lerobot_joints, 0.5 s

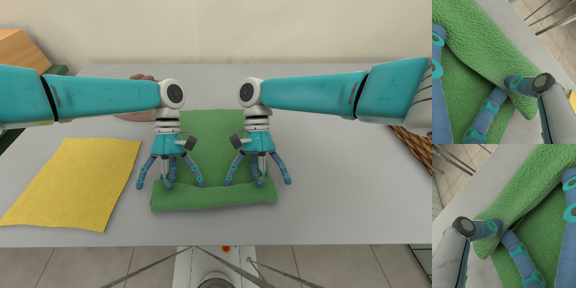R joints 46 3 -63 34 79 -103 35, 295 -104 27, -77 -3 -64, 64 2 -77, 1, tips 0 -10 122, 75 0 122, 0 4 118, -75 0 122. L joints 45 9 -66 43 84 -100 41, 288 111 27, -76 -2 -64, -64 -3 77, 0, tips 0 9 121, 76 0 122, 0 -4 118, -75 0 121. Torso joints 590. Base. Head 0 54. Camera 149 0 394, 58 0 -81, 0 -100 0
{"right_j1.pos": 46.4, "right_j2.pos": 2.9, "right_j3.pos": -62.9, "right_j4.pos": 34.3, "right_j5.pos": 79.0, "right_j6.pos": -102.9, "right_j7.pos": 34.8, "right_grip.pos": 0, "right_thumb_x.pos": 0.0, "right_thumb_y.pos": -10.1, "right_thumb_z.pos": 121.7, "right_index_x.pos": 75.4, "right_index_y.pos": 0.0, "right_index_z.pos": 122.1, "right_middle_x.pos": 0.0, "right_middle_y.pos": 3.8, "right_middle_z.pos": 118.2, "right_ring_x.pos": -75.3, "right_ring_y.pos": 0.0, "right_ring_z.pos": 122.0, "left_j1.pos": 44.5, "left_j2.pos": 8.5, "left_j3.pos": -65.7, "left_j4.pos": 43.0, "left_j5.pos": 84.4, "left_j6.pos": -100.4, "left_j7.pos": 41.1, "left_grip.pos": 0, "left_thumb_x.pos": 0.0, "left_thumb_y.pos": 9.4, "left_thumb_z.pos": 121.4, "left_index_x.pos": 75.7, "left_index_y.pos": 0.0, "left_index_z.pos": 121.7, "left_middle_x.pos": 0.0, "left_middle_y.pos": -3.9, "left_middle_z.pos": 118.2, "left_ring_x.pos": -75.4, "left_ring_y.pos": 0.0, "left_ring_z.pos": 121.4, "t1.pos": 590.5, "forward.pos": 0.0, "left.pos": 0.0, "turn_left.pos": 0.0, "pan.pos": -0.1, "tilt.pos": 54.4}

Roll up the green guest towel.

{"right_j1.pos": 43.3, "right_j2.pos": 9.5, "right_j3.pos": -63.1, "right_j4.pos": 51.6, "right_j5.pos": 76.0, "right_j6.pos": -99.9, "right_j7.pos": 43.7, "right_grip.pos": 0, "right_thumb_x.pos": 0.0, "right_thumb_y.pos": -2.4, "right_thumb_z.pos": 116.8, "right_index_x.pos": 80.4, "right_index_y.pos": 0.0, "right_index_z.pos": 119.1, "right_middle_x.pos": 0.0, "right_middle_y.pos": -2.9, "right_middle_z.pos": 114.6, "right_ring_x.pos": -80.3, "right_ring_y.pos": 0.0, "right_ring_z.pos": 119.0, "left_j1.pos": 42.6, "left_j2.pos": 14.2, "left_j3.pos": -66.1, "left_j4.pos": 57.5, "left_j5.pos": 80.7, "left_j6.pos": -96.3, "left_j7.pos": 49.0, "left_grip.pos": 0, "left_thumb_x.pos": 0.0, "left_thumb_y.pos": 1.9, "left_thumb_z.pos": 116.7, "left_index_x.pos": 80.7, "left_index_y.pos": 0.0, "left_index_z.pos": 119.7, "left_middle_x.pos": 0.0, "left_middle_y.pos": 3.0, "left_middle_z.pos": 114.7, "left_ring_x.pos": -80.1, "left_ring_y.pos": 0.0, "left_ring_z.pos": 119.8, "t1.pos": 590.5, "forward.pos": 0.0, "left.pos": 0.0, "turn_left.pos": 0.0, "pan.pos": -0.1, "tilt.pos": 54.4}
